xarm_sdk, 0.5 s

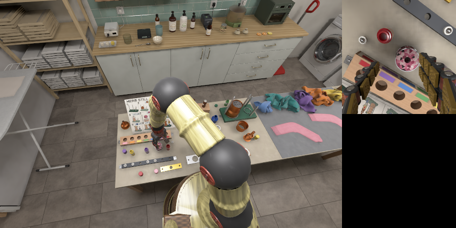R 442 253 894, 0 -2 -100, -68 73 -1, 73. Base. Camera 47 194 1894, 54 -2 -84, -3 -100 0
arm.set_servo_cartesian([441.8, 253.2, 894.4, -179.2, -0.7, -137.3])
arm.set_gripper_position(468)
base.move(0.0, 0.0, 0.0)

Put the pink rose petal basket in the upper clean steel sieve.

arm.set_servo_cartesian([436.9, 272.7, 867.6, -179.9, 0.0, -137.9])
base.move(0.2, 0.0, 0.0)
